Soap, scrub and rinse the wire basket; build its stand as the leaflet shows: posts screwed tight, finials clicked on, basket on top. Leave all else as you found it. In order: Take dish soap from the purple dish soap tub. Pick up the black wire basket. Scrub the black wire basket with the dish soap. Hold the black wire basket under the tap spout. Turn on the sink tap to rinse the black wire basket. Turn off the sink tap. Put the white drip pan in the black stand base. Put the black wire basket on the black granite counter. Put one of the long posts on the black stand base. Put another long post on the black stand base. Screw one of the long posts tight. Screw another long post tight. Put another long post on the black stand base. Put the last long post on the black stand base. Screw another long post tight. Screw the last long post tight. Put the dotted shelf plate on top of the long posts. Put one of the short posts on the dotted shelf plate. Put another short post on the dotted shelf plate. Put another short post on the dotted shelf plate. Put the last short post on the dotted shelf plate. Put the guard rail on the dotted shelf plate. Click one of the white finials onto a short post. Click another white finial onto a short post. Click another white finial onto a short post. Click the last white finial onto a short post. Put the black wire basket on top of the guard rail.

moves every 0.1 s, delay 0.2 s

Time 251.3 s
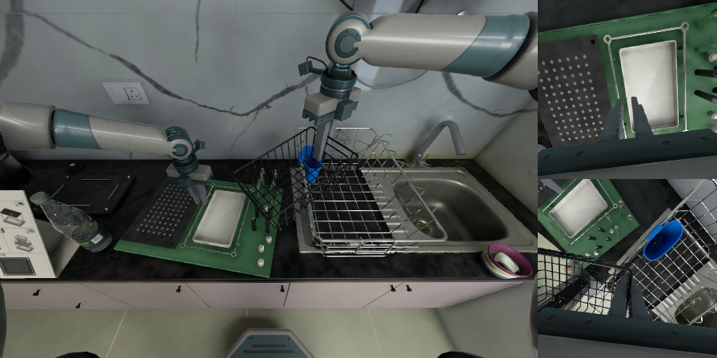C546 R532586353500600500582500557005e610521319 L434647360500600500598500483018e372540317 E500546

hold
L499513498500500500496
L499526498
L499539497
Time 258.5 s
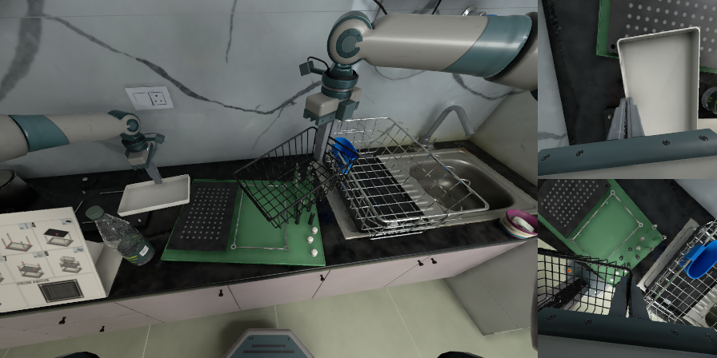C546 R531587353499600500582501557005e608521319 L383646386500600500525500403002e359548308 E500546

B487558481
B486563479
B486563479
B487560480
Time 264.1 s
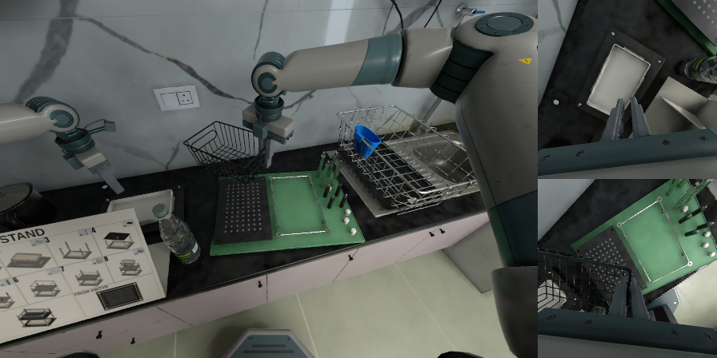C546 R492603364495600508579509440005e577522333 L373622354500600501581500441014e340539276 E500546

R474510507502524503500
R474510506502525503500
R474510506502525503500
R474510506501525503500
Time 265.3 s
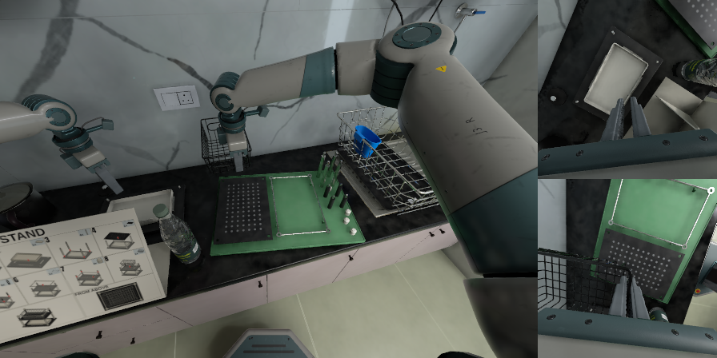C546 R472613370496599514525514404005e555525336 L373622353501600500582500442014e340539275 E500546

hold
hold
R501498499502500500500
hold
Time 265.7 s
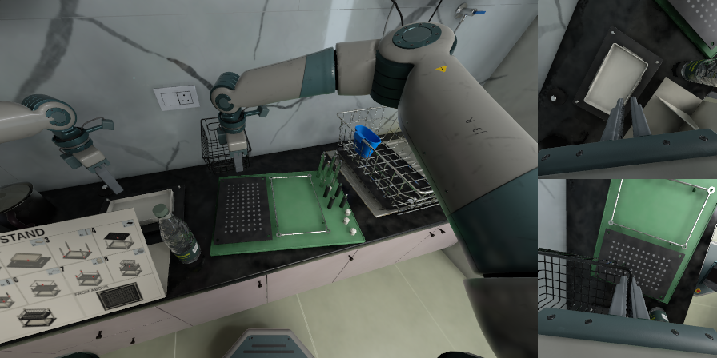C546 R472613370496599514525514404005e555525336 L373622353501600500581500442014e340539275 E500546

hold
hold
hold
B499502500
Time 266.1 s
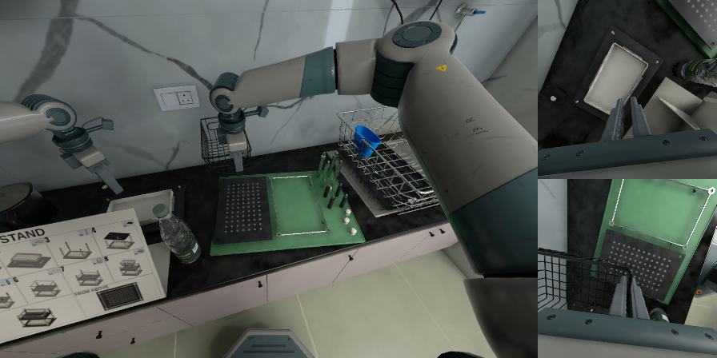C546 R472613370496599515525515404005e554525336 L373622353501600500582500442014e340539275 E500546

B498506500
B497510500
B497514500
B496518500
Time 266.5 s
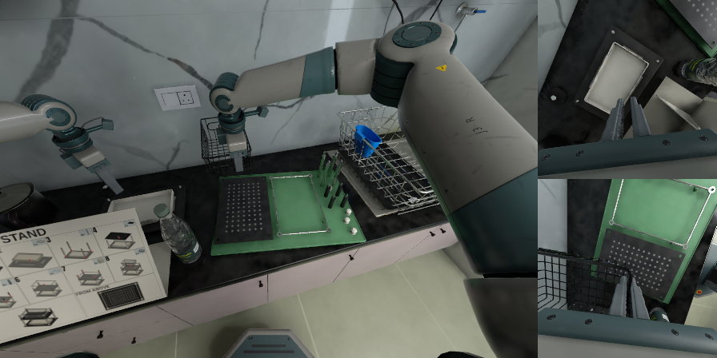C546 R472613370496599515525515404005e553525336 L373621353500600500581500442014e339539275 E500546

B494523500
B492527500
B492531500
B491534500
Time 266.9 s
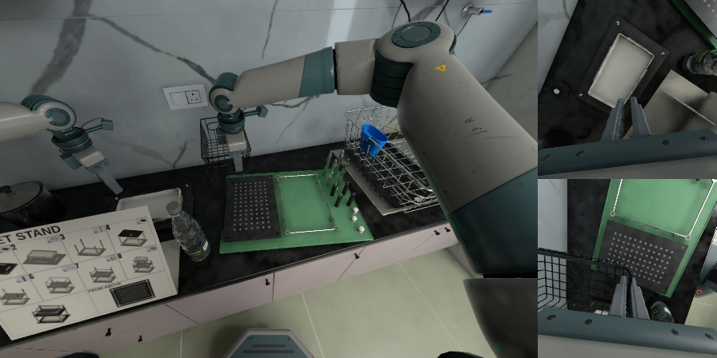C546 R472613370496599515525515404005e554525335 L373622353500600500582500442014e340539275 E500546

R501498499 B490538500
B489541500
B488545499
B487548500
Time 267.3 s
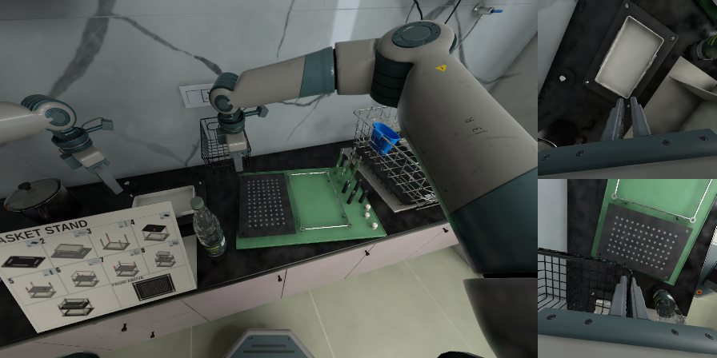C546 R472613370496599515525515404005e554525336 L373622353500600500582500442014e340539275 E500546

B486551500
B486554500
B485557500
B484559500
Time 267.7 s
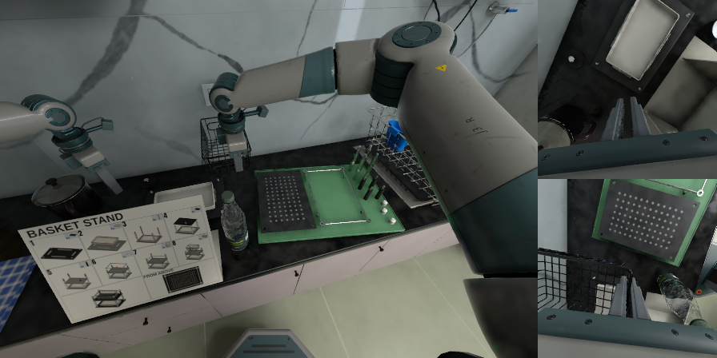C546 R472613370496599515525515404005e554525336 L373622353500600500582500442014e340539275 E500546

B483561500
B483563499
B483565500
B482566500
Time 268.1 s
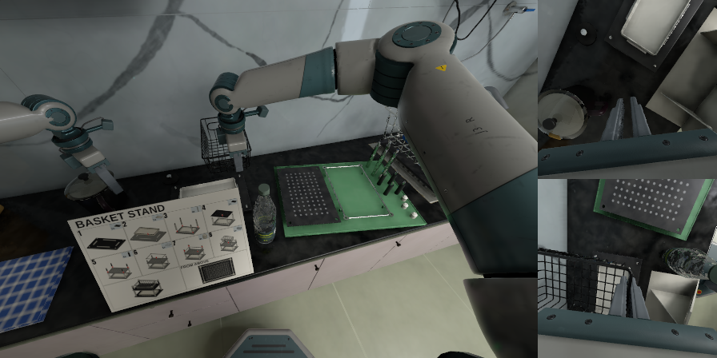C546 R472613370496599515525515404005e554525336 L373622353501600500582500442014e340539275 E500546

B482567500
B482569499
B482570500
B481570500
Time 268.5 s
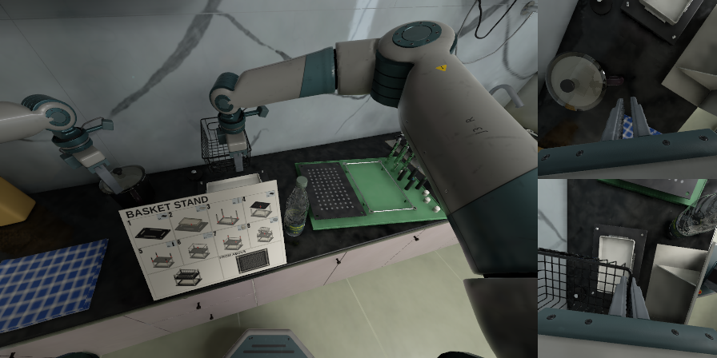C546 R472613370496599515525515404005e554525336 L373622353501600500582500442014e340539275 E500546

B481570500
B481570500
B481570500
B481569500
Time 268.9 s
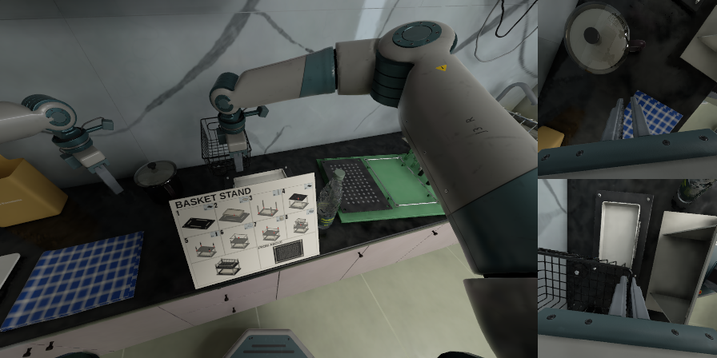C546 R472613370496599515525515404005e554525336 L373622353501600500582500442014e340539275 E500546

B482569500
B482568500
B482567499
B483565499
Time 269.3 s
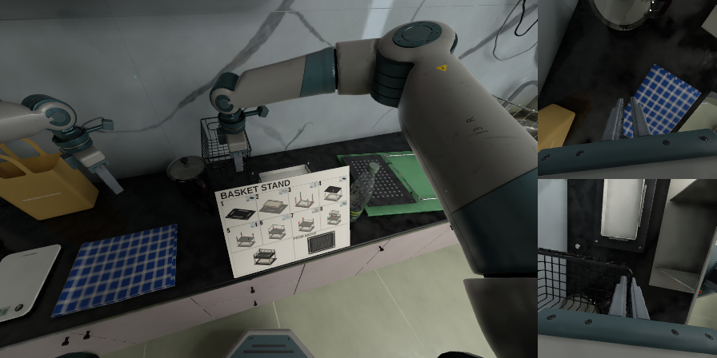C546 R472613370496599515525515404005e554525336 L373622353501600500582500442014e340539275 E500546

B483563500
B484560500
B484558500
B485556500
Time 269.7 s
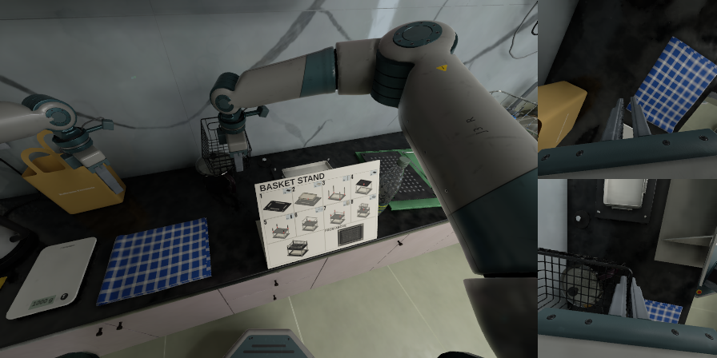C546 R473613370497599515525515404005e555525336 L374622353501600500581500442014e341539275 E500546

B485554500
B487551500
B487548500
B488545500
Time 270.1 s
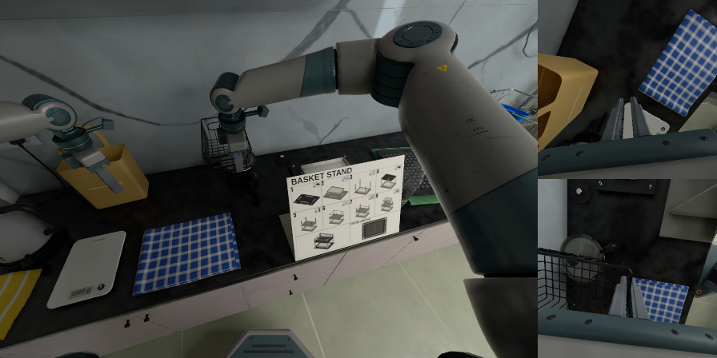C546 R473613370497599515525515404005e555525336 L374622353501600500581500442014e341539276 E500546

B489541500
B490537500
B491534500
B492530499
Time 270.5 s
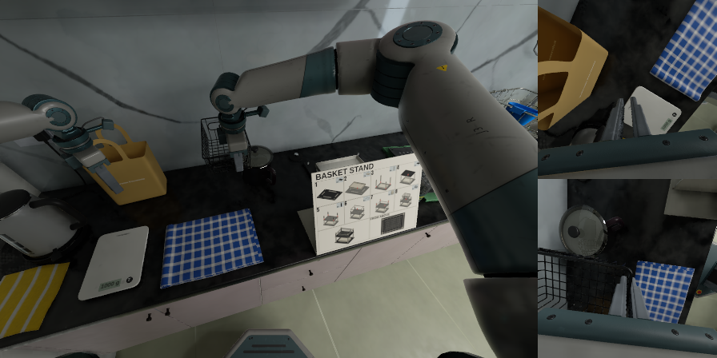C546 R473613370497599515525515404005e555525336 L374622353501600500582499442014e341539276 E500546

B493526500
B494522500
B495518500
B496514500
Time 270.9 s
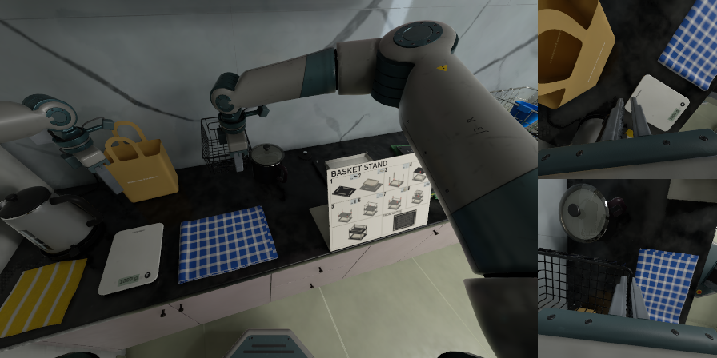C546 R473613370497599515525515404005e555525336 L374622353501600500581500442014e341538276 E500546

B498510500
B499505500
hold
hold
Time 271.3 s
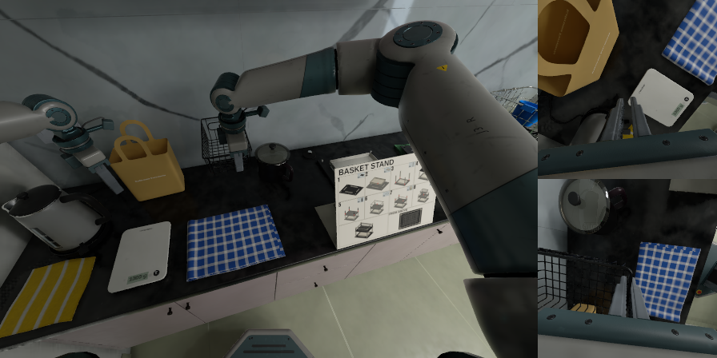C546 R473613370497599515525515404005e555525336 L374622353501600500581500442014e341538276 E500546

hold
hold
hold
hold
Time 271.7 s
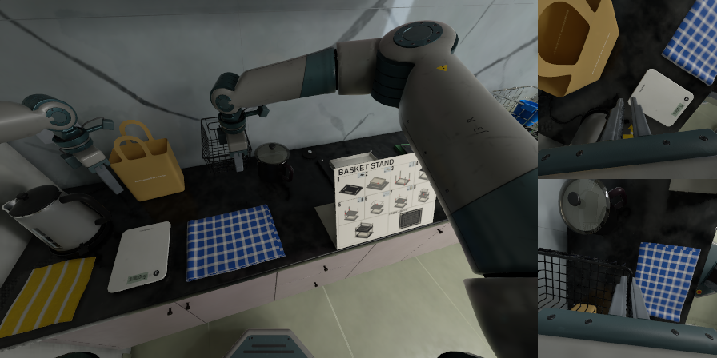C546 R472613370496599515525515404005e554525336 L373621353500600500581500442014e340539275 E500546

hold
hold
R502512503
R501527508
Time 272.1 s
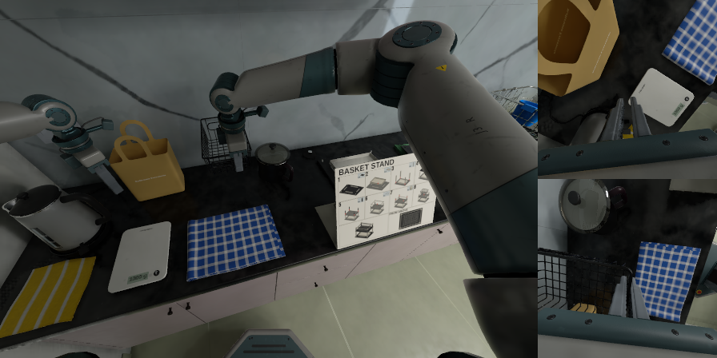C546 R472613370496599515525515404005e555525336 L373622353501600500582500442014e340539275 E500546

R501546513
R500556517e488539507
R500562519e487543506
R500563520e485546505
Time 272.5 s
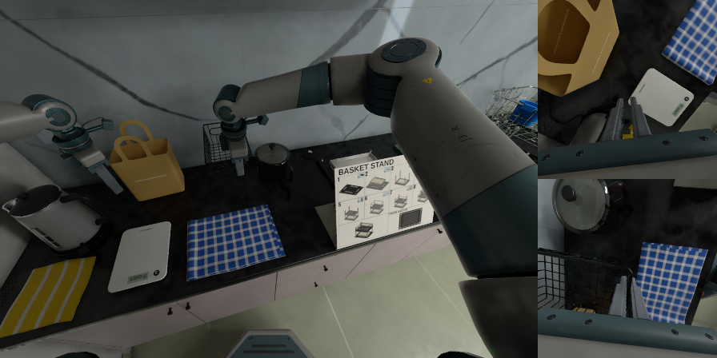C546 R472625374497599514525515404005e553534338 L373622353501600500582500442014e340539275 E500546

R501563519e485549504
R502561519e485548502
R501552516501499501500e486543500
R501541513e487535499
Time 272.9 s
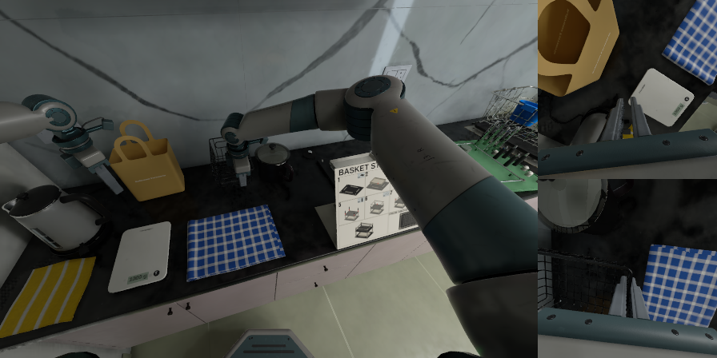C546 R472647380497599514525514404005e548549339 L373622353501600500581500442014e340539275 E500546

R500524508
R501510503502500501500
hold
hold
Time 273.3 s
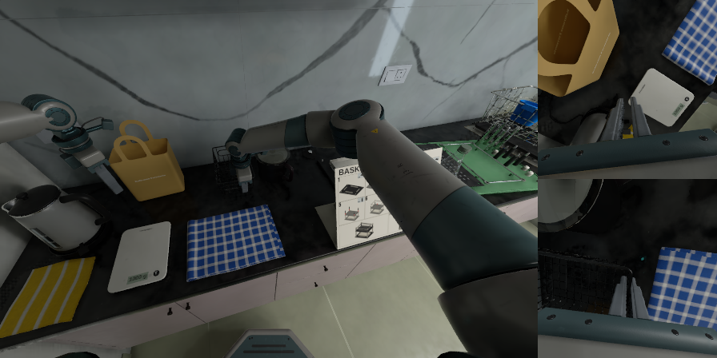C546 R472657384496599514526515404005e545557338 L373622353501600500581500442014e340538275 E500546

hold
hold
hold
R501509499
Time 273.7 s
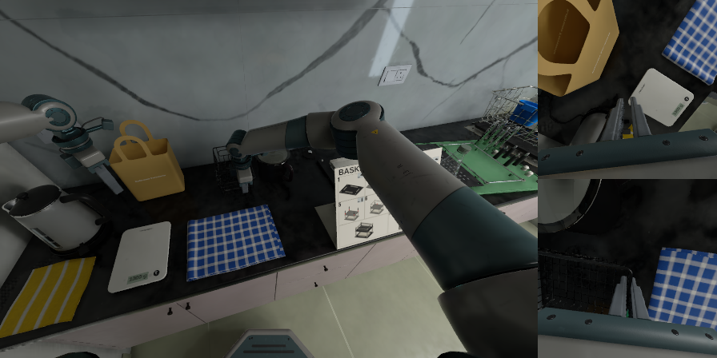C546 R472657384496599515526515405005e546557339 L373622353501600500582500442014e340539275 E500546

R501519499500499500500
R501524498
R501521499
R501512499
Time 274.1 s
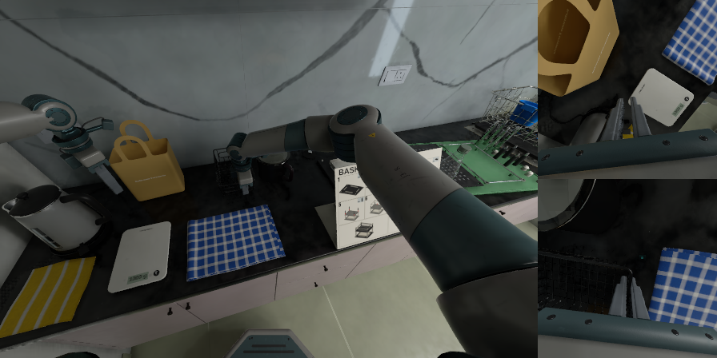C546 R472662384496599514526514405005e545561338 L373622353501600500582500442014e340539275 E500546

hold
hold
R501499498
R501499498500500500500
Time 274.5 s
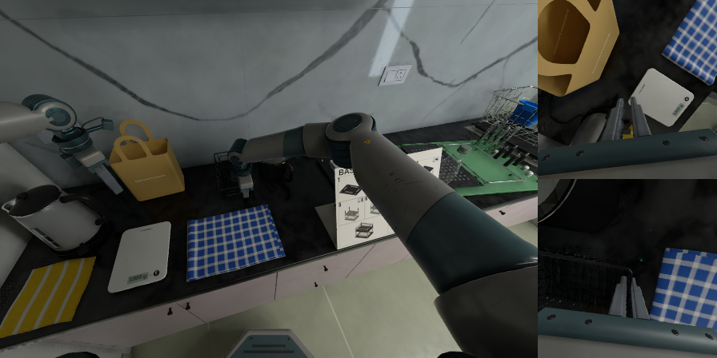C546 R472666384496599514526515405005e544563338 L373622353501600500581500442014e340539275 E500546

hold
R501499499499500500519 L501499499500500500520
R501499499
hold
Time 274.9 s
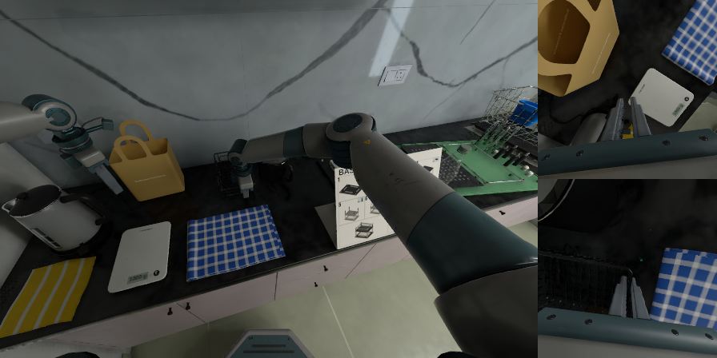C546 R472666384496599515526515405024e544563338 L373622353501600500582500442022e340539275 E500546

hold
hold
hold
R501491497
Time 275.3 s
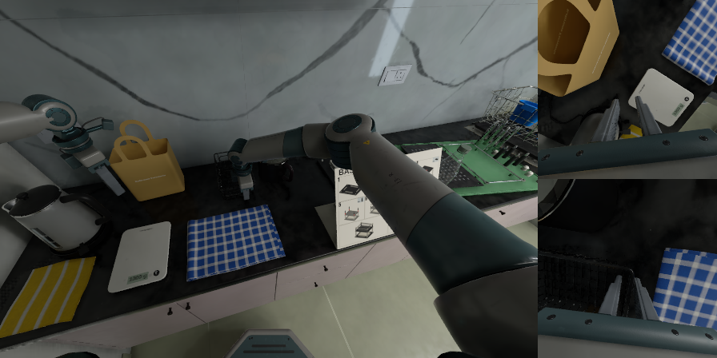C546 R472666384496599514526514405024e544564338 L373622353501600500582499442034e340539275 E500546

R502476495e502484502
R503457493e507469503
R504442491e510459503 Le501502503
R503432491500496499500 L510498500
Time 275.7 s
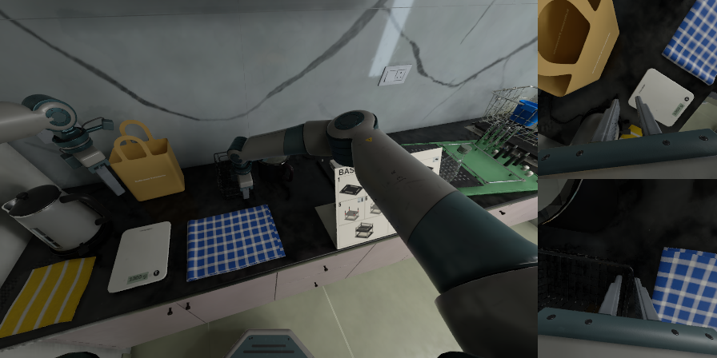C546 R472660383496599514526514405024e546559339 L373622353501600500581499442034e340539275 E500546

R502429492500490499500 L525498502500501500500
R506432493499484499500 L543499506500502500500e514491526
R514440493499480498500 L559499509500503500500e521488537
R525451490499477498500 L568499511500504500500e526487543
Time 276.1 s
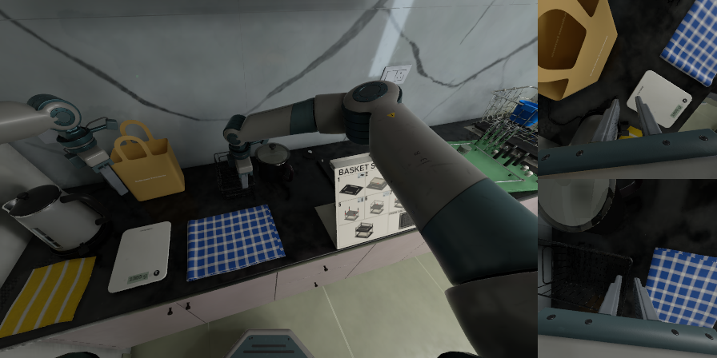C546 R473638381496599514535515407024e551544339 L379622354501600500581499441034e342538279 E500546

R536462487499476498500 L573498511500504500500e530488546
R545471484499476498500 L574499511500504500500e533490547
R548475482499476498500 L574499510500504500500e537491548
R550477481499475498500 L574499511e540491547
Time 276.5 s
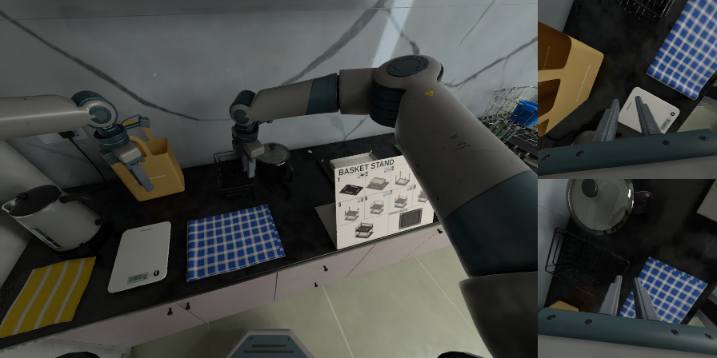C546 R483624377494599512558513420024e563535338 L402622358500600500578500438034e351533293 E500546

R551477481499475498500 L574499511501504500500e542494546
R552477481499475497500 L574499511501504499500e546494545
R552477481499476497500 L574500511500504499500e549495544
R551477481499476498500 L574499511500504499500
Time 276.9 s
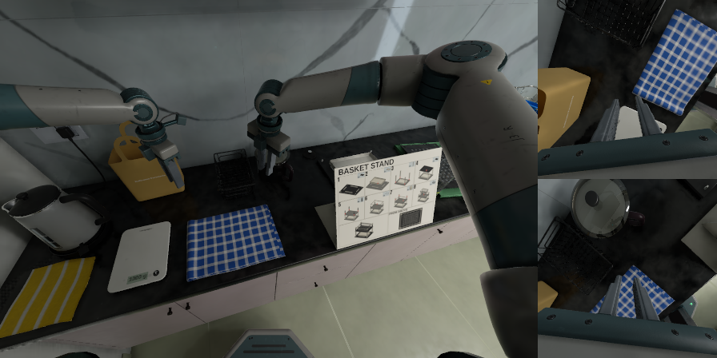C546 R499617371493599510579511439024e581530334 L425622362500600500576500435034e364531308 E500546

R551478481499476498500e547490482 L574499511500504500500
R551478482499475498500 L574499511
R551478481499475497500 L574499511501504500500
R551478481499475497500 L573499511e561502532
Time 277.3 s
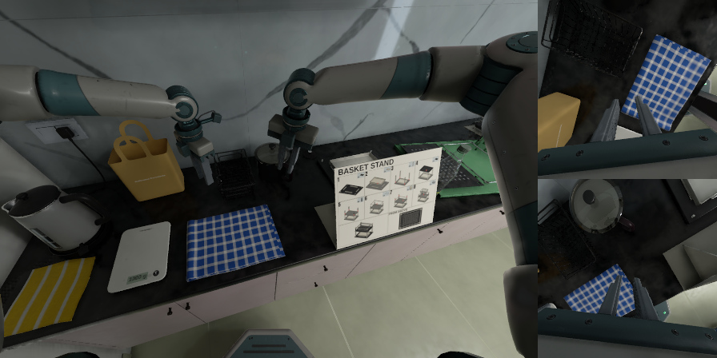C546 R515609366493599508593509463024e597526328 L449622366500600500573500431034e381529321 E500546

R551477481499476497500 L573500511500504499500e563503529
R551477481499476498500 L573499511500504499500
R551476481499476498500 L573499511501504499500
R551477482499475497500e540497471 L573499511501504500500
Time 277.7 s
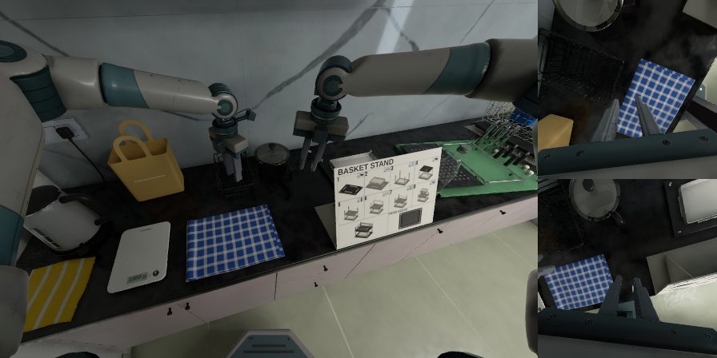C546 R531602360494600506599507491024e612524319 L473622370500600499570500429034e402529331 E500546

R551478481499475497500e536497471 L573500511501504500500
R550477482499475497500e535498470 L572500511501504500500
R550477481499476497500e534500469 L571500511501504499500
R550477482499476497500e532502469 L565499509501503499500
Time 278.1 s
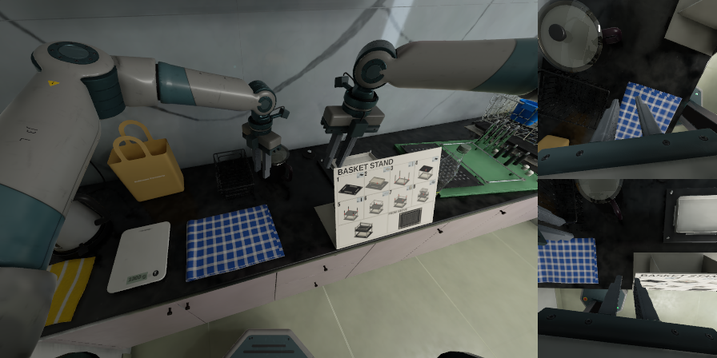C546 R548595354495600504598504519024e625523309 L497622374499600500567500425034e424532337 E500546

R549477482499476497500e531502468 L555499508501503499500
R549477481499475497500e529503468 L538499505
R549477481499475498500 L520499503
R547480482499475497500 L507499501
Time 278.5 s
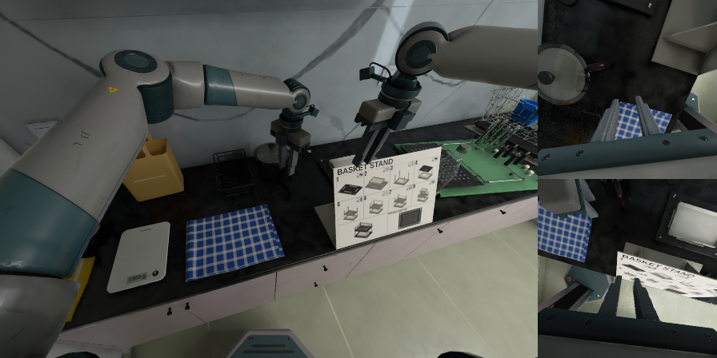C546 R565588348497600502589502545024e636523297 L516622377499600500564500423034e442535338 E500546

R544484484499476497500
R535496487500478497500 L499499499
R522511491500481498500 L499499499500500500500
R510518495500486498500
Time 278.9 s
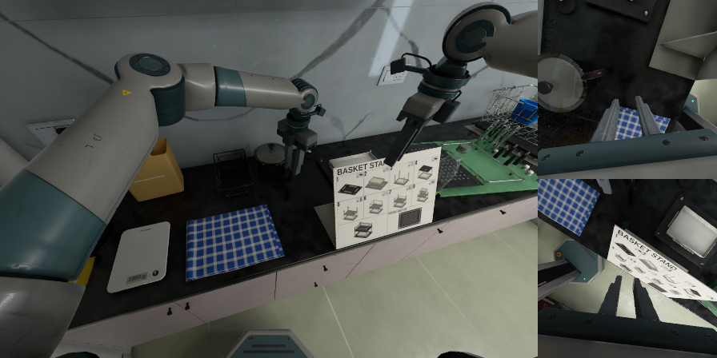C546 R580582343499600501573500568024e644526287 L518622378500600500564500423034e444536338 E500546

hold
R499506499
hold
R499499498500500500500
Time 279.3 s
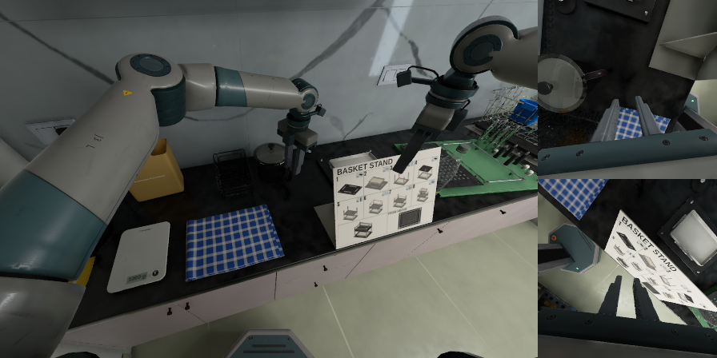C546 R583587342500600500565500576024e646529286 L518622378500600500564500423034e444536338 E500546

hold
hold
hold
hold
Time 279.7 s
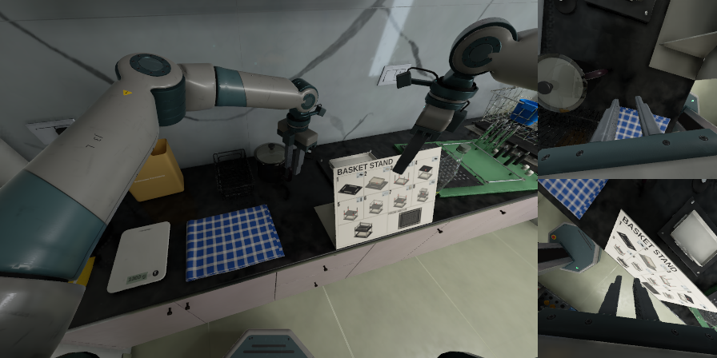C546 R583587342500600500564500576024e646529286 L518622378500600500564500423034e445536338 E500546

R497499500 L497499499
R496499500 L496499499
L496499499
hold
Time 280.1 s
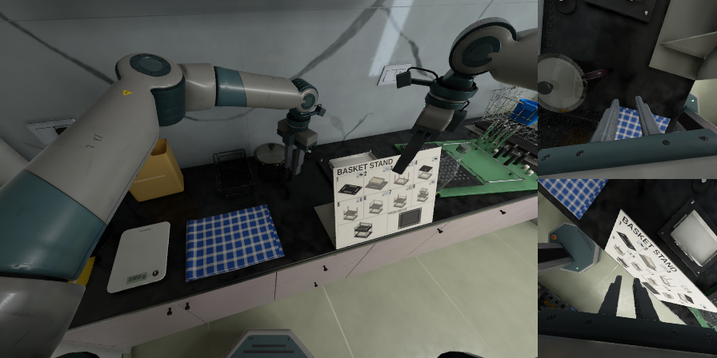C546 R582588342500600500564500576024e646529286 L518622378500600500564500423034e444536338 E500546

hold
hold
B500499500
B501495500
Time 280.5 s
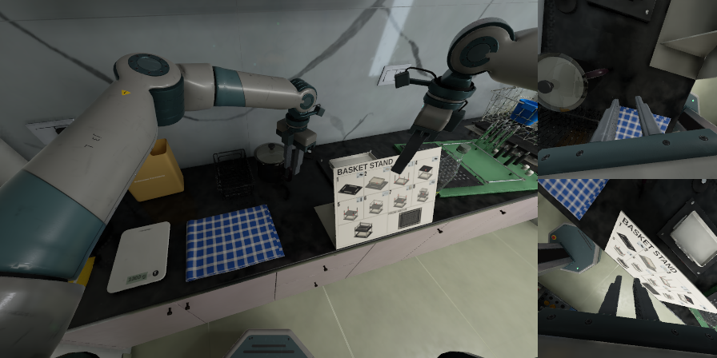C546 R582588343500600500565500576024e645529286 L517622378500600500564500423034e444536338 E500546

B503489501
R500499499 B505482501
L501500499 B507475501
B508468501
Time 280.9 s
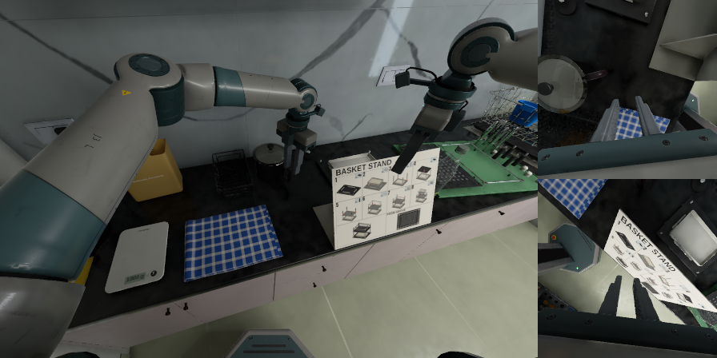C546 R583587343500600500565499576024e647529287 L518622378500600500564500423034e445536339 E500546

B510463502
B511458502
B513453503
B514448503
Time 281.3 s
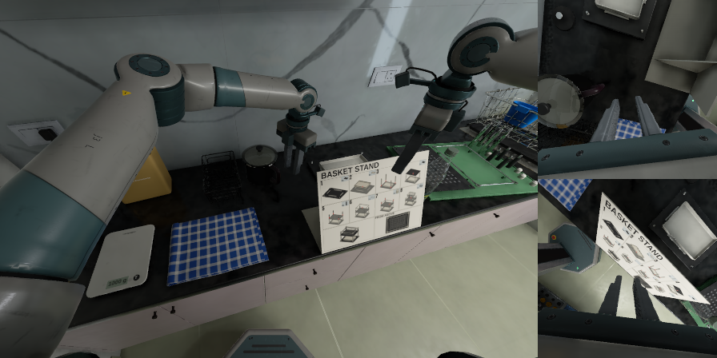C546 R582587343500600500565500576024e644529286 L518622378500600500564500423034e442536338 E500546

B515444503
B515440503
B516437503
B517434503
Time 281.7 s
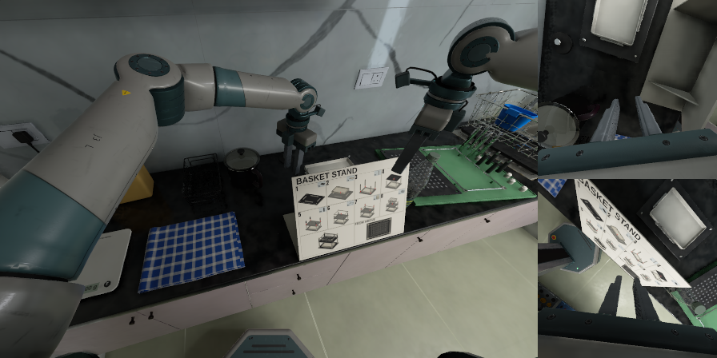C546 R582587343500600500565500576024e646529286 L518622378500600500564500423034e444536338 E500546

B518432503
B519431504
B519431504
B519431503
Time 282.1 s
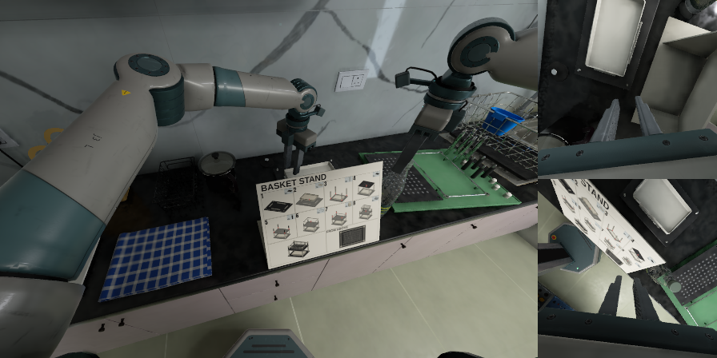C546 R582587343500600500565500576024e645529287 L517622378500600500564500423034e444536338 E500546

B518431503
B518433503
B517435504
B517437503
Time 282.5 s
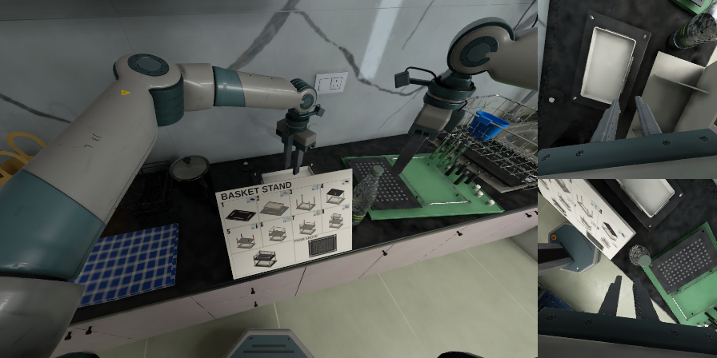C546 R582587342500600500564500576024e645529286 L517622378500600500564500423034e443536338 E500546

B516440503
B515444503
B513449503
B512453502
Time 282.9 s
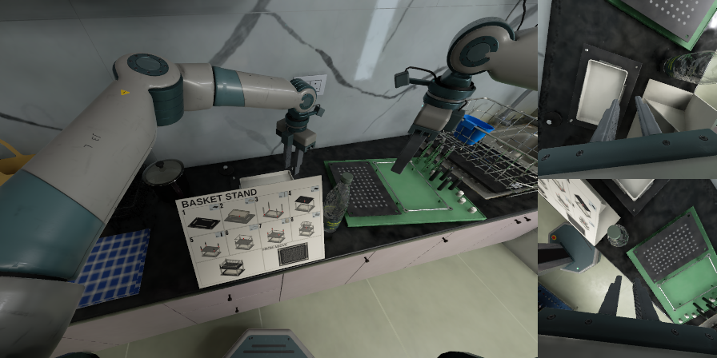C546 R582588342500600500565500576024e645529286 L517622378500600500564500423034e443536338 E500546

B511458502
B510464502
B508470502
B506476501
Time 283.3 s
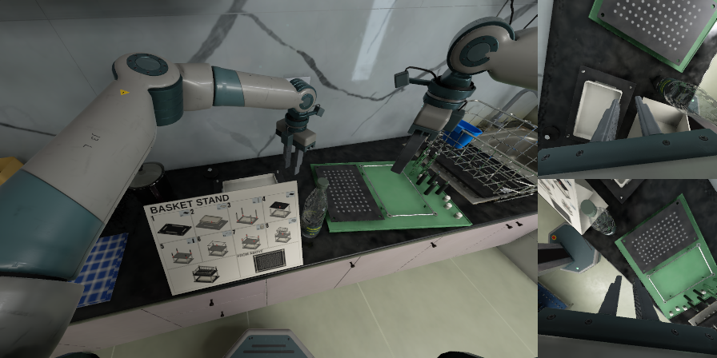C546 R582587342500600500564500576024e644529287 L517622378500600500564500423034e443535338 E500546

B504482501
B503489500
hold
B501496500
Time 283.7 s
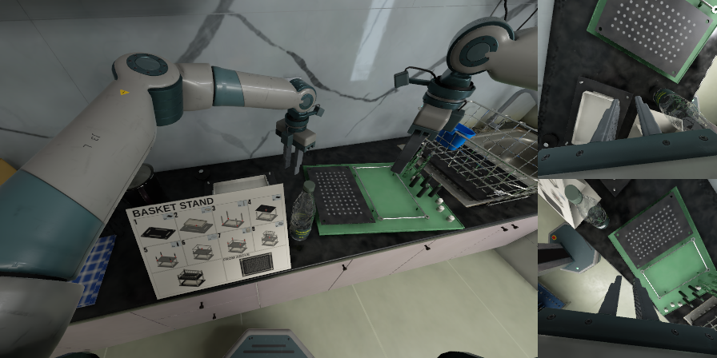C546 R581587342500600500564500576024e644529286 L517622378500600500564500423034e442535338 E500546

B502492501
B503485501
B505478501
B506471501
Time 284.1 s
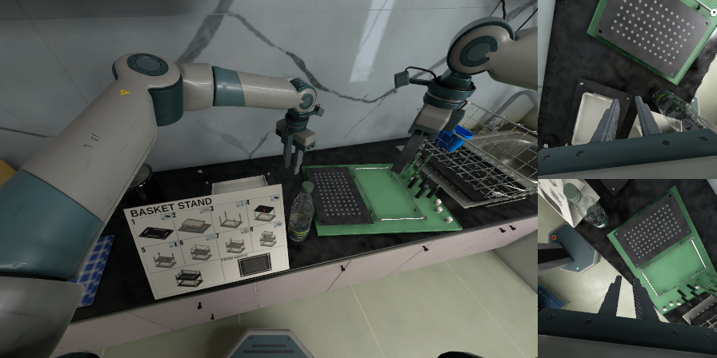C546 R583587343500600500564499576024e647529287 L518622378500600500564500423034e445536339 E500546

B508465502
B508460502
B510455502
B511451502
